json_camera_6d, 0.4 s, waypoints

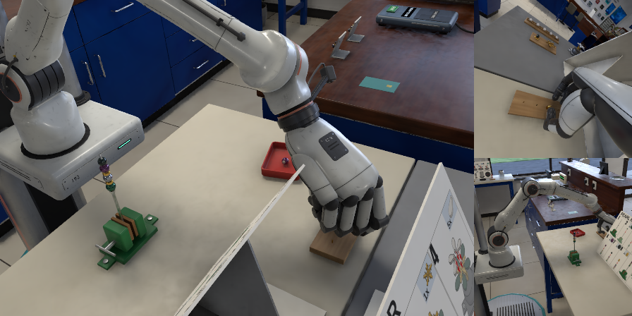R 176 110 734, 7 79 61, 65 43 -63, 10, tips 25 44 155, 25 89 157, 9 62 105, -14 57 94, -31 55 85. Camera 579, -8 -79 -61
{"arm": {"position": [0.176, 0.110, 0.734], "rotation": [0.757, -0.445, 0.478, 0.649, 0.431, -0.627], "gripper": 0.010, "thumb": [0.025, 0.044, 0.155], "index": [0.025, 0.089, 0.157], "middle": [0.009, 0.062, 0.105], "ring": [-0.014, 0.057, 0.094], "little": [-0.031, 0.055, 0.085]}}

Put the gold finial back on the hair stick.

{"arm": {"position": [0.176, 0.125, 0.746], "rotation": [0.757, -0.445, 0.478, 0.649, 0.431, -0.627], "gripper": 0.011, "thumb": [0.025, 0.044, 0.155], "index": [0.025, 0.088, 0.157], "middle": [0.009, 0.062, 0.105], "ring": [-0.014, 0.057, 0.094], "little": [-0.030, 0.055, 0.085]}}
